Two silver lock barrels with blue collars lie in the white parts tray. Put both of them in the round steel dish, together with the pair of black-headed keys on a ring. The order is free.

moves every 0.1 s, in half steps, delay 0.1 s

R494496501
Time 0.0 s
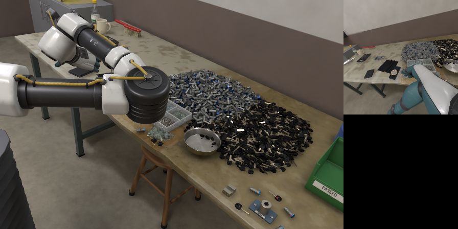C534 R428601467452568556580508559096t515488623i521606624m504606625r487607622l472604602e492573377

Rm500498500
Ri498500500m500481499r500489501l500498501
R496496501i496500500m500456485r500458494l502476507
Ri495500500m502444462r502436467l506446496
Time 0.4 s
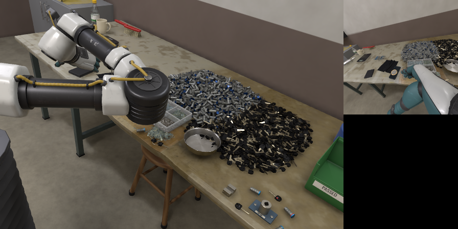C534 R428601468452568556580508559093t515488623i519606624m504586623r487592623l472599605e492573377

Ri496500500m502457456r503447447l507438468
Rm502480467r502475452l504460454
Rl502486464
Rm500498493r500500493
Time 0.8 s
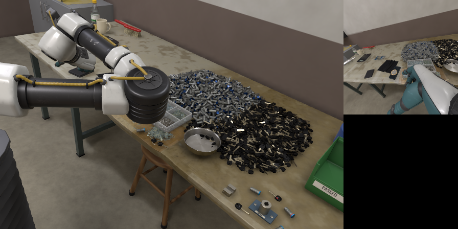C534 R428601468452568556580508559072t515488623i515605624m506544579r490540569l478538566e492573377

Rt500501501i500498501m500500495r500500497l501501493
R498498500t500512502i500484500
R504502499t500511501
R502502498t500514501l500500499
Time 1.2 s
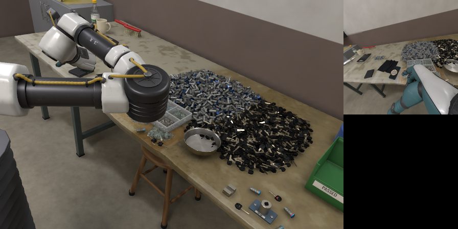C534 R429602467452568556580508559055t515497624i515590624m506544574r490540566l479539560e492567375

R498500498i500489486
Ri501488483
Rt500501497i501490485
Rt500504494i501491494
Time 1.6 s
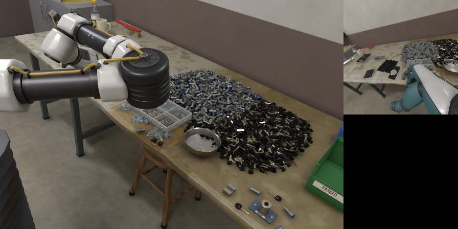C534 R429602467452567556580508559041t515504625i516577609m506544574r490540566l478539559e491562375

Rt501510486i501490499
Rt500511483i501488500
R492496501500500502500t500510487i501489500
R486498500499498506500t500509493i500495500
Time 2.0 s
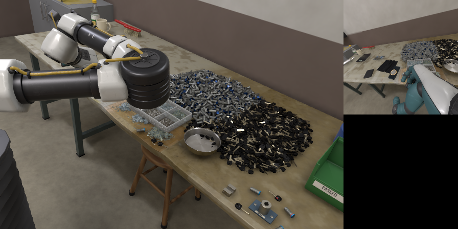C534 R429602467452567556580508559023t516516608i517565608m506543574r490540566l478539559e491562375

R477500497498498512500t501510498i500496500
R467500497495496519500t501511499i500498500
R457500497494496527500t501509500
R449498496493494535500t500501500i500497499
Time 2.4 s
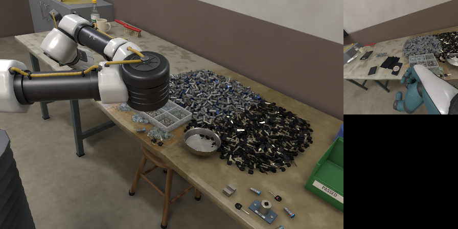C534 R423602466442562553577521561010t517528606i518562608m506543574r490540566l478539559e492566375

R440494493493494544500t501505497i502490495m500500498r500500498l501500498
R434486492492494550500t501502500i500499500m500500501r500500501l501500500
R430478491489494556500i500502501m500500501r500500501
R430470493488496565500t500501500i499502501m500500501r500500501l500500501
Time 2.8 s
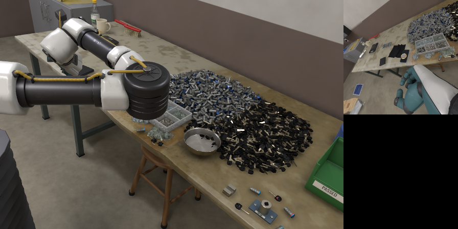C534 R410600464421541547562549561004t518532606i518559607m506543574r490540566l479539559e492571376

R430458495487498573500t500501501i500502501
R435444498486498579500t500501500
R443430501483500584500
R458420506482504590500
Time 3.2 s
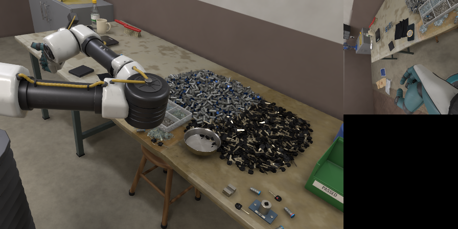C534 R397587463410497544524581554004t518533606i518560608m506543574r490540566l479539559e491580377

R476410516481506596500
R500406524479508598500
R524408535476512603500
R551416543474516607500
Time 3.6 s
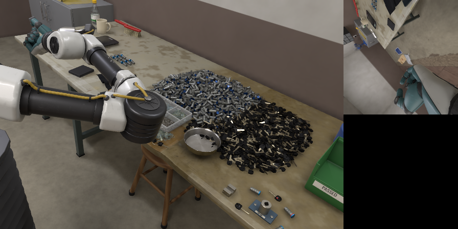C534 R400564469441443557457582538004t518533606i518561608m506543574r490540566l479539559e489590378

R577428551472520610500
R602450559469524610500
R623476564467526612500
R640508565467530614500
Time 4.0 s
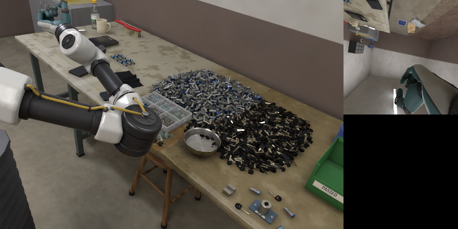C534 R422555481497434575417543535004t518533606i518561608m506543574r490540566l479539559e486601377

R652542564465534613500
R654572555464538609500
R648594540467542600500
R637608525470546592500
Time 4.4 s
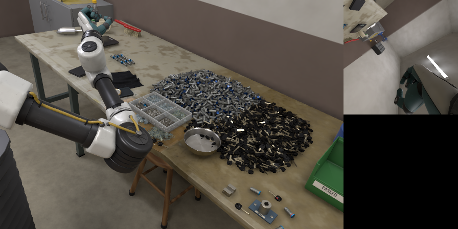C534 R457571493556476579417486554004t518533606i518561608m506543574r490540566l479539559e481613375

R627616511472548583500
R613616495473548573500
R600616480476550566500
R588616468477552560500
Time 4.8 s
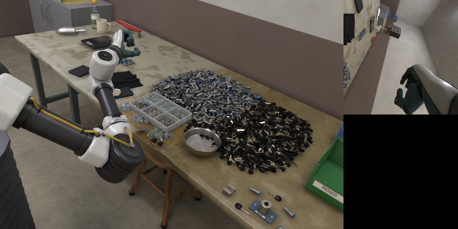C534 R485601491579534551462462584004t518533606i518561608m506543574r490540566l479539559e477619374

R573612460478550556500
R560610454478548552500
R547604448479546546500
R536594444480544540500
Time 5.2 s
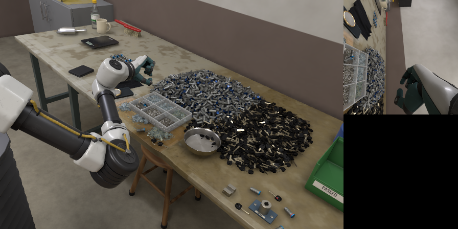C534 R497626480572567517506470595004t518533606i518561608m506543574r490540566l479539559e474623374

R526588443479542536500
R516578445481540531500
R508568448482536529500
R504556451484532525500
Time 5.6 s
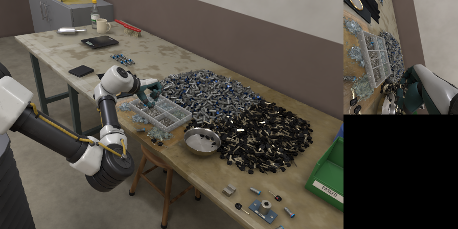C534 R500643468556582489537487592004t518533606i518561608m506543574r490540566l479539559e471626373

R501548455485528519500
R498540460486522516500
R497530468490518514500
R496520474491514509500
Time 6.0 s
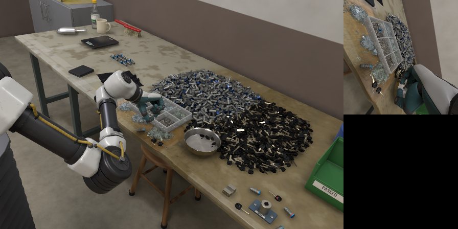C534 R500651460544586475551499586004t518533606i518561608m506543574r490540566l479539559e471627373

R495514483495510505500
R496506490496506503500
hold
R498496498
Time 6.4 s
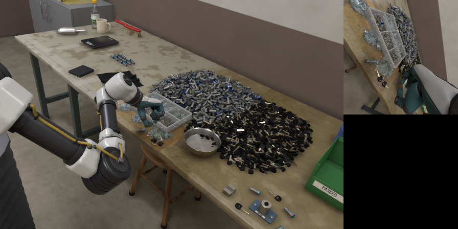C534 R499654458540586470555503584004t518533606i518561608m506543574r490540566l479539559e469629373

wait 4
R498494498
hold
R496494499
hold
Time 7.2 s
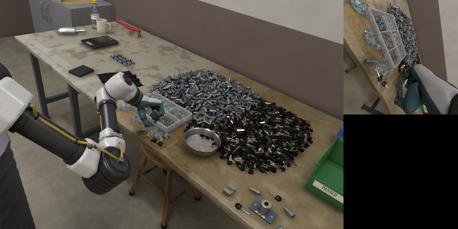C534 R499654457540586470555503584004t518533606i518561608m506543574r490540566l479539559e470628373

hold
hold
R498512498
R498528498
R500546498
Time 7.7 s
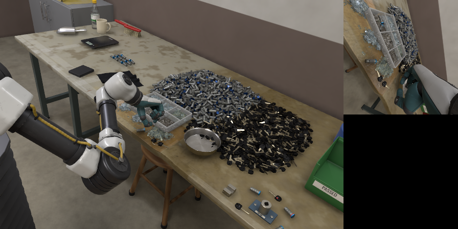C534 R499657457540587470555503583004t518533606i518561608m506543574r490540566l479539559e468630373

R500552498
R498548498
R498530498
R498514500
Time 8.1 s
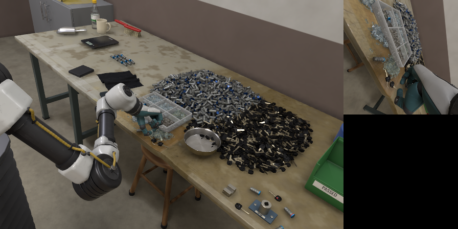C534 R499666457540586470555503584004t518533606i518561608m506543574r490540566l479539559e462635372

hold
hold
hold
R501510494502498500500
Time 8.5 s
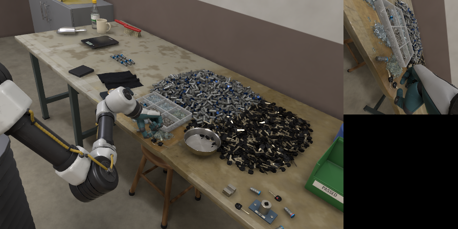C534 R499667457541586470555503584004t518533606i518561608m506543574r490540566l479539559e462636372

R504526489502496500500
R508540487500494502500
R508544487500494502500
R504536489500496500500
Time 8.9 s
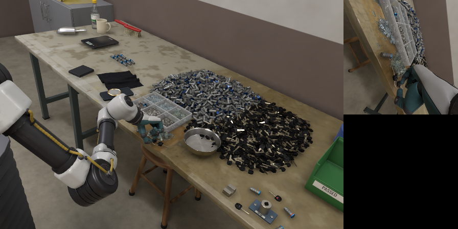C534 R501675455541587472552503586004t518533606i518561608m506543574r490540566l479539559e462636368

R499524494
R498510498
R498506498500498500500
Ri500501500
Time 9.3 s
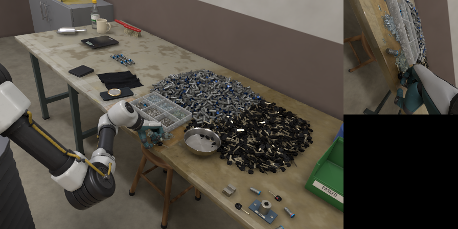C534 R501678455542587473550502586004t518533606i518560607m506543574r490540566l479539559e461637367

hold
Rt500505500i500497501
hold
Ri500497501
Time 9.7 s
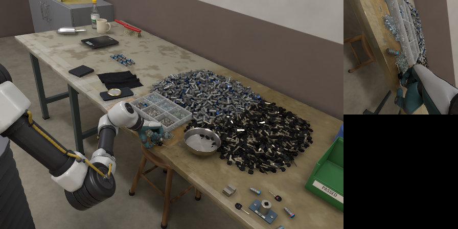C534 R501678455542587474550502586000t518536606i518559607m506543574r490540566l479539559e461636367

Ri501496500
Rt500501500i501495500
Rt500501500
Rt499502500i500496500
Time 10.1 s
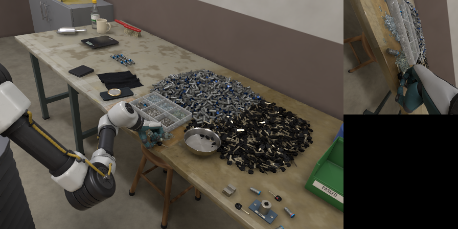C534 R501678455542587474550502586000t518538606i519555608m506543574r490540566l479539559e461637367

R497502496t500503500i500496500
Rt500504500i500500501
Rt500500499i500499500
Rt501502498i501498498m500500499r500501498l500500499
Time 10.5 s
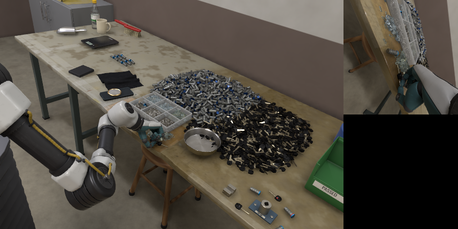C534 R501678455542587473550502586000t517540607i519554608m506543574r490540566l479539559e461637367

Ri501497498m500500497r500500497l501500497
Rt501503498i501496498
Ri500497499m500500497r500500497
Rm500500497r500500497l501500498
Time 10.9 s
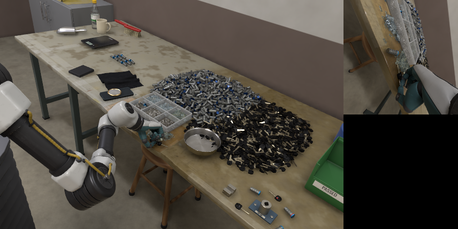C534 R501678455542587473550502586000t518540605i519552607m506543570r490540562l479539557e461637367

Rm500500497l500500498
Rt500502499m500500497r500500497l500500498
R499486496m500500497l500500498
R500468498
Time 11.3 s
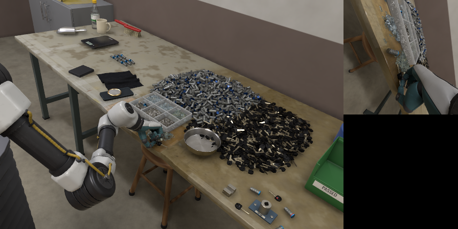C534 R501678455542587473550503586000t518540605i519552607m506543567r490540560l479539554e461636367

R500438498t500502500m500501498r500501499l500501498
R500414498t500500501i500499500r500502499l500501499
R506396501502502500500t500501500m500501501r500502500l500501500
R517392505504506499500m500500502r500501501l500500501
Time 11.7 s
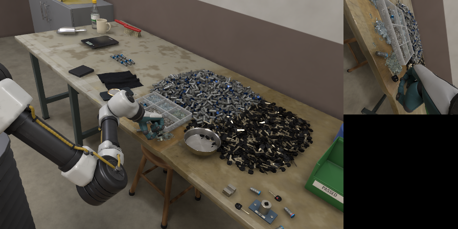C534 R502662455542587473551502586000t518540606i519552607m506544565r490542558l478540553e472625366

R547404515510514496500t500502499
R579422524517520493500i500499499r500500501l501500501
R608452528523526490500m500500501
R619480524524528488500
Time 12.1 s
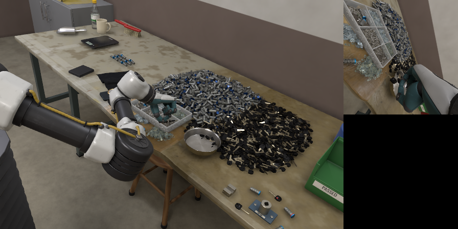C534 R517646460542588477561491578000t518541606i519552607m506544567r490542560l479540554e484607370

R624496515524530488500
R625498507524528486500
R619496496524526486500i500498499
R605494488521524489500i501497499
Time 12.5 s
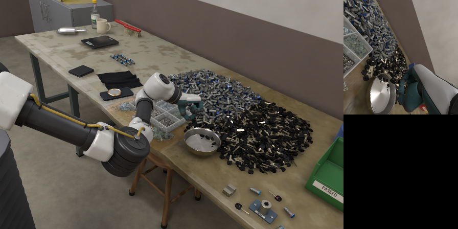C534 R543646462545588484575473561000t518541606i519552607m506544567r490542560l479540554e480613377

R579490486517518489500t501503499m500500499r500500499l500500499
R549492488511510492500m500500498r500500498
R523494492505504495500
R508494497502502498500t500502499i500498499
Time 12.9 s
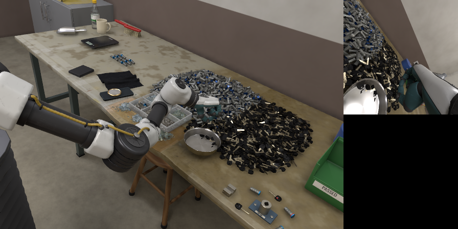C534 R556645460547587487578465551000t518541606i520552607m506544566r490542558l479540553e480613379

Rr499500500
Rm500500501r499500501l500500501
Rm500500502r500500502
hold
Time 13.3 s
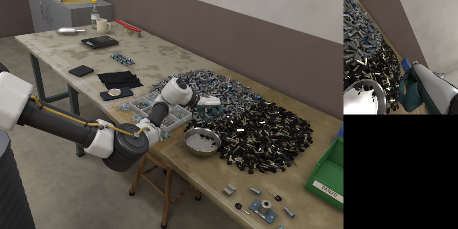C534 R556645460548587487579465551000t518541606i520552608m506544566r490542559l478540554e480614380

hold
hold
hold
hold
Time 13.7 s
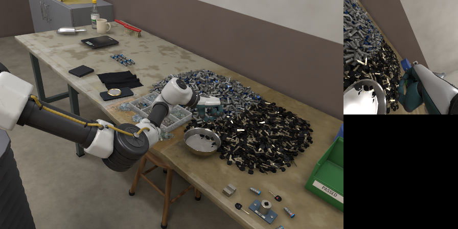C534 R556645460548587487579465551000t518541606i520552608m506544567r490542560l478540554e480614380

R487514496
R477534493
R468556491
R464568489
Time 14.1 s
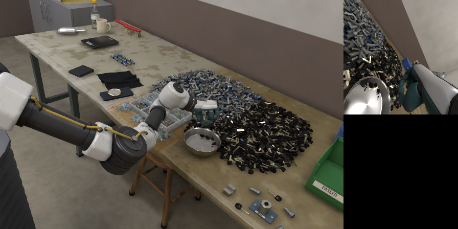C534 R552652459548587486579465551000t518541606i520552608m506544567r490542560l478540554e478618378

R468578489
R478576491
R487570496
R493558497
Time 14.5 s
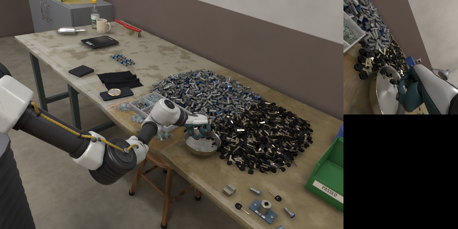C534 R548668458548587486579465551000t518541606i520552608m506544567r490542560l478540554e471627379

R495544497
R498528498l501500501
R498512498
hold
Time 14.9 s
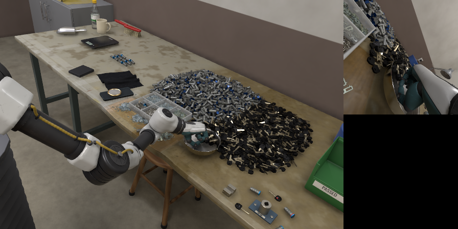C534 R547674458548587487578464551000t517541606i519552607m506544567r490542560l479540555e468629381

hold
Ri500497499
Rt501502499m500500499r500500499l500500499
Ri500496498
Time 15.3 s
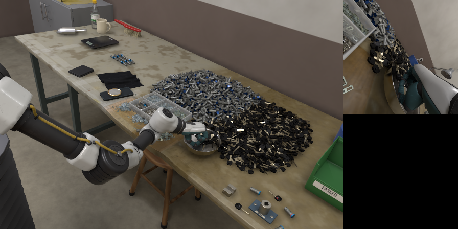C534 R547674458548587487578465551000t517541606i519552608m506544567r490542560l479540555e468629381

Rt502503498i501496498m500500498r500500498l500501498
hold
Rm500501498r499501498
Rl500500499
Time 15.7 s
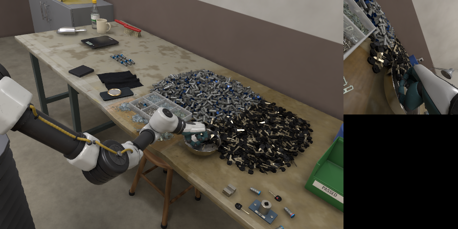C534 R547674458547587487579465551000t517541606i519552608m506544565r490542558l479541553e468629381

hold
hold
hold
hold
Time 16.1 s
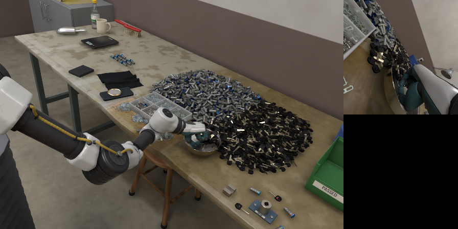C534 R547674458547587487579465551000t517541606i519552608m506545565r490542558l478541552e468629381

hold
hold
hold
hold
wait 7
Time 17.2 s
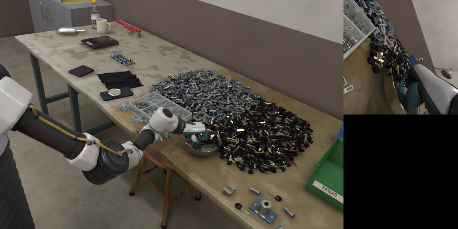C534 R547674458547587487579465551000t517541606i519552608m506545565r490543558l478541552e468629381

hold
hold
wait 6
R499506496t501502499i500498499
R499504496t500501500i500499500
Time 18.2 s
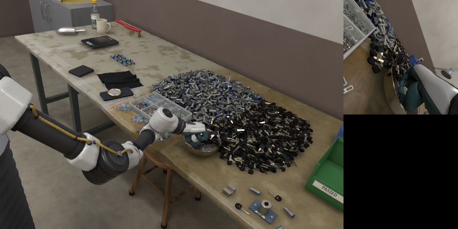C534 R547674458547587487579465551000t517541606i519552608m506545565r490543558l478541552e468629381

R499502496t500498500i500502500
R499498494t500496500i500504500
R499494494t500491500i499509500m500500502r500499501l500500501
R499484496t500480500i498519500m500499505r500500502l500500503
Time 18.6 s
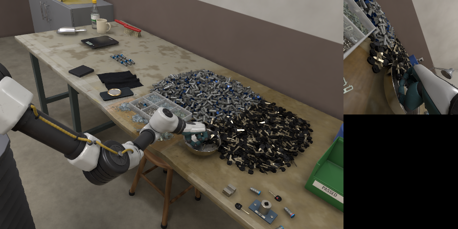C534 R548674458547587487579465551000t516538605i519558608m506545565r490542558l478541553e468629380

R497464496t500479500i497518499m500499507r501497504l500499503
R497440496t501482500i498511500m500499506r501497504l500500503
R500418498t500495500i499501500m500500505r500498504
R500412498t500503501l501498503
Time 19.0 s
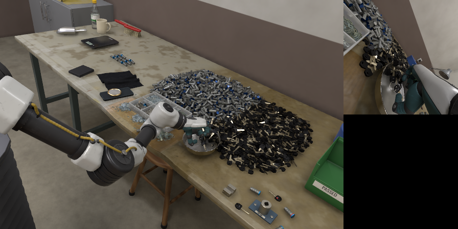C534 R548661458548587487578465551023t517519606i517571607m506544573r490539563l478541556e473624377

R498426498r500501504l501499503
R498448498t500504500i500499500r500500502l500500502
R498472498l500500502
Rr500500501
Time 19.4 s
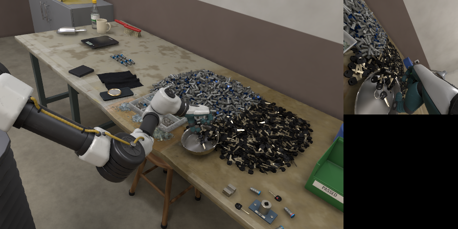C534 R548653458548587487578465551018t517524606i517570607m506544574r490540565l478540559e478617375

hold
hold
hold
Rt501499503i500502504
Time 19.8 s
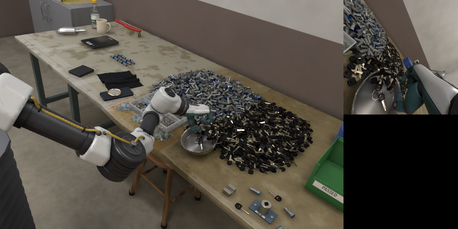C534 R548653458548587487579465551018t517524606i517570607m506544574r490540566l478539560e478617375

Rt501493511i498510513
Rt503479517i498524517
Rt499470514i499531511
Rt498472507i500521504
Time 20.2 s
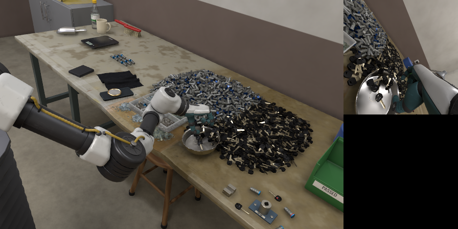C534 R548653458548587487579465551048t519506623i515593625m506544574r490540566l478539560e478617375

Ri501511499
Rt498493499i500504499
Rt499497499
Ri500502500
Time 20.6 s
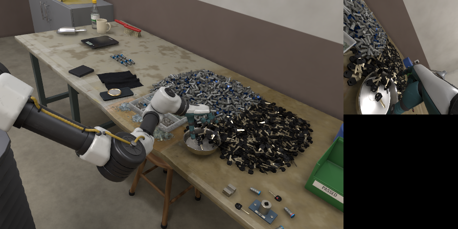C534 R548653458548587487579465551071t515488623i515605623m506544574r490540566l478539560e478617375

R496496501t500510501i500491502
R484496513503502504500t500517501i500481502
R466496528505506507500i500484501
R443498551510510513500t500512500i500489500
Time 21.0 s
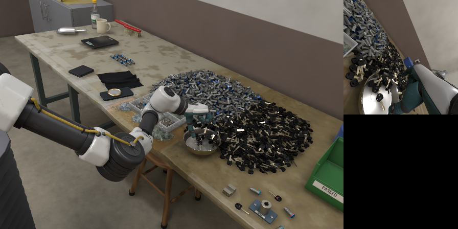C534 R544653461545588487580466549049t516503624i515589626m506544574r490540566l478539560e476620378

R426500568513514516500t499514500i500489500
R412500583515514518500t500515500i500487500
R408498585515516520500t500513500i500488500
R408498585515516520500t500510500i500488500
